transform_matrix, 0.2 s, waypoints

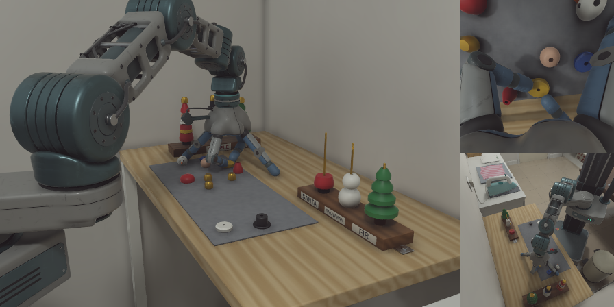R 668 -104 -4, 0 0 -100, 100 -6 0, 24, tips 0 -22 127, 125 0 137, 0 22 127, -123 0 139. Camera -289 -586 370, 85 43 -30, 44 -90 -2
matrix: 0.064 0.998 0.005 0.668 0.998 -0.064 0.004 -0.104 0.005 0.004 -1.000 -0.004; gripper: 0.024; thumb: 0.000 -0.022 0.127; index: 0.125 0.000 0.137; middle: 0.000 0.022 0.127; ring: -0.123 0.000 0.139

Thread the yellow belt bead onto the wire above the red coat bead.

matrix: 0.063 0.998 0.002 0.668 0.998 -0.063 -0.004 -0.103 -0.004 0.002 -1.000 0.001; gripper: 0.009; thumb: 0.000 -0.020 0.126; index: 0.118 0.000 0.144; middle: 0.000 0.019 0.125; ring: -0.117 0.000 0.145
